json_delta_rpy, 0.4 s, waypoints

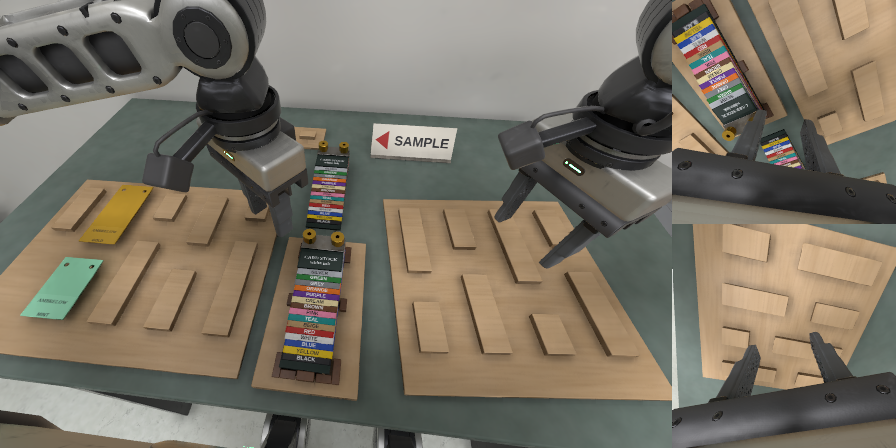R 337 -191 111, 0 0 -100, 87 50 0, 60. L 342 116 100, 0 0 -100, 62 79 0, 42. Base. Head 6 52. Camera 115 8 380, 62 7 -78, 11 -99 0

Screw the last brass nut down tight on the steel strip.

{"right": {"position": {"x": 0.0, "y": 0.0, "z": 0.1}, "rotation": {"roll": -0.1, "pitch": 0.0, "yaw": 0.1}}, "left": {"position": {"x": -0.6, "y": 89.8, "z": 6.2}, "rotation": {"roll": -0.2, "pitch": -0.1, "yaw": 3.8}, "grip": 0.54}}
